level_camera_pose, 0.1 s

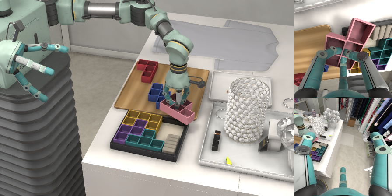R -252 619 947, 91 39 -13, -27 33 -90, 142, tips 0 -82 147, 71 41 147, -71 41 147. L 104 966 1265, -1 100 -2, 7 -2 -100, 3, tips 0 5 145, 10 -5 146, -11 -6 145. Base. Camera 1059, 0 59 80, 100 1 0
R437655487591539487473533410142t500500500i500500500m500500500 L526741566499600498507498400003t500500500i500500500m500500500 B500500500

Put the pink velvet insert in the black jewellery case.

L523741560499600497464496407000t500492496i486508491m512504493
